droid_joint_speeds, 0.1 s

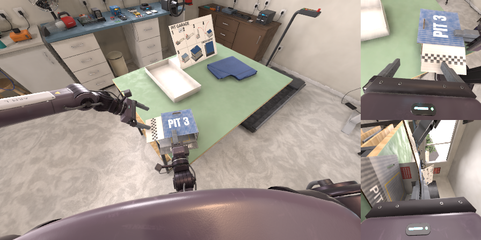R joints -3 21 -74 110 70 -2 -87, 421 -17 936, 100 7 0, 0 -1 100, 2. L joints 100 50 -124 96 -25 30 61, 525 109 941, 5 -70 -71, -100 -8 0, 110. Torso joints 747. Base. Camera 127 -8 1449, 58 -8 -81, -13 -99 0

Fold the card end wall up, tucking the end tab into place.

[0.00, 0.00, 0.00, 0.00, 0.00, 0.00, 0.00, 1.00, -0.32, -0.21, 0.05, -0.15, 0.18, -0.16, -0.02, 0.00, 0.000, 0.000, 0.000, 0.00]
